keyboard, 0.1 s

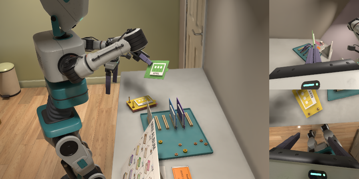R -176 788 1469, -14 99 3, -21 0 -98, 128. L 54 700 1552, 45 10 -88, -63 -67 -40, 1. Base. Camera 1761, -3 49 87, 100 6 0

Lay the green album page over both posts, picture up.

R> d13 r13 w8 e1 l2 L> a5 f3 w14 k3 q2 j2 x1
